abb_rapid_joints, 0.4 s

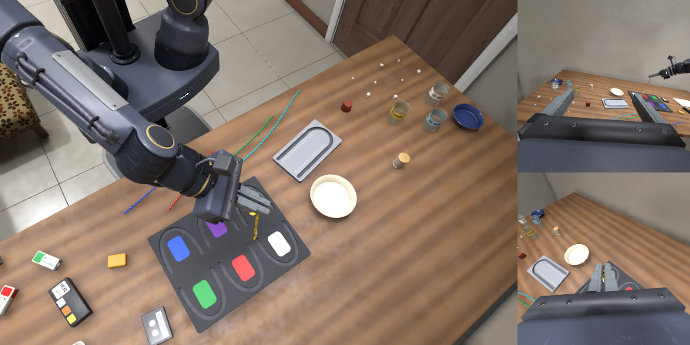R joints -20 33 -14 85 38 27 115, 644 -61 216, 60 51 -62, 65 -76 0, 4. L joints 37 -26 -57 130 60 86 54, 207 404 278, 98 -18 -7, -17 -98 12, 110. Torso joints 420. Camera 777 -225 775, -30 33 -89, 65 75 6
T_ROB_R: MoveAbsJ [-19.7,32.6,-14.0,85.2,37.9,27.1,114.5], vmax, fine, tool0;
T_ROB_R: g_MoveTo 4.1;
T_ROB_L: MoveAbsJ [36.8,-26.2,-56.6,130.4,59.9,86.4,53.6], vmax, fine, tool0;
T_ROB_L: g_MoveTo 110.0;
Set_torso [420.3];

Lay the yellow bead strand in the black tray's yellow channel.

T_ROB_R: MoveAbsJ [-19.9,29.3,-12.6,91.8,39.0,23.5,112.5], vmax, fine, tool0;
T_ROB_R: g_MoveTo 0.0;
